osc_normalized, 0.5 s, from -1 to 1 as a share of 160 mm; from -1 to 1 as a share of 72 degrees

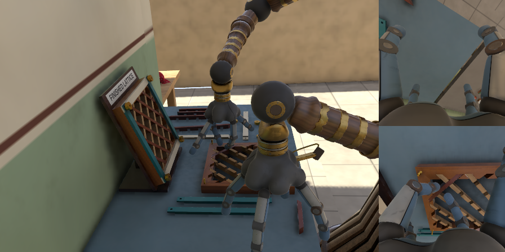R 622 -14 58, 2 2 -100, -68 73 0, 20, tips 0 -20 179, 147 0 157, 0 20 178, -146 0 158. L 479 562 169, 0 0 -100, -94 34 0, 195, tips 0 110 179, 110 0 179, 0 -110 179, -110 0 179. Base. Camera 527 1216 713, 16 -89 -42, -99 -14 -9

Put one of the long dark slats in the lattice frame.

[-0.032, -0.616, 0.147, -0.004, 0.008, -0.160, 0.79, 0.000, 0.000, 0.000, 0.000, 0.000, 0.000, 0.000, 0.000, 0.000, 0.000, 0.000, 0.000, -0.002, -0.001, 0.002, 0.000, 0.000, 0.000, -1.00, 0.000, 0.000, 0.000, 0.000, 0.000, 0.000, 0.000, 0.000, 0.000, 0.000, 0.000, 0.000, 0.000, 0.000, 0.000]
